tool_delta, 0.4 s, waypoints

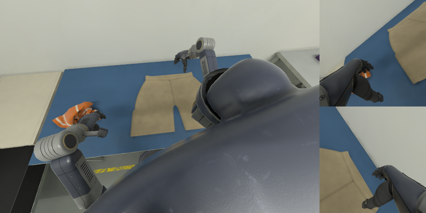R 141 532 577, 0 100 0, -55 0 83, 83, tips 15 0 126, 21 97 126, 4 99 125, -12 98 122, -28 97 106. L -284 519 153, 0 100 0, 18 0 -98, 81, tips 15 -1 126, 21 -96 126, 4 -98 125, -12 -98 122, -28 -98 105. Base. Head -37 63. Camera 901, 0 89 45, 100 0 0

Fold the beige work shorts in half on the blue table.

R554539508500501487497t500500499i500498499m500494500r500494500l500496501 L530502514501501533497t500499499i500504499m500506500r500508500l501504502 B500500500
